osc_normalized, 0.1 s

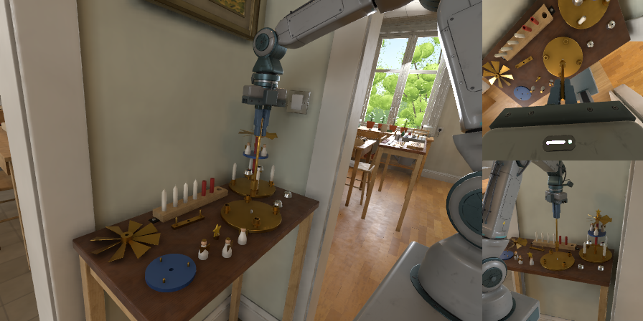R 553 -2 268, 0 0 -100, -37 -93 0, 7. Base. Camera 103 500 369, 69 -67 -27, -67 -73 9

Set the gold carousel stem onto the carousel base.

[0.001, -0.001, -0.048, -0.007, -0.004, 0.107, 1.00, 0.000, 0.000, 0.000]
